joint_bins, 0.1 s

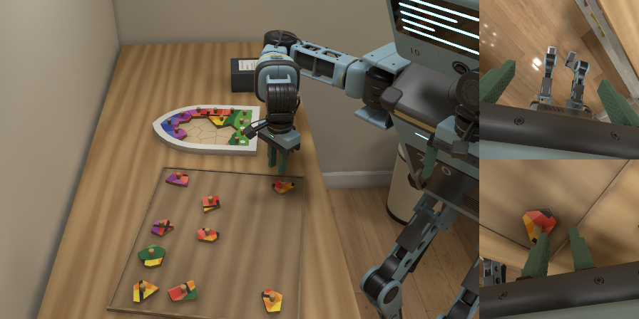R joints 122 87 -84 138 -86 94 53, 340 -362 63, 0 -1 -100, -3 -100 1, 27. L joints 139 27 -61 114 -58 115 -81, 350 107 289, 0 0 -100, 0 -100 0, 110. Torso joints 335. Base. Camera 1142 413 915, -52 -61 -60, -75 66 -1

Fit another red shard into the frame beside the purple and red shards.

126 124 128 129 125 125 131 63 128 128 128 128 128 128 128 255 128 128 128 128
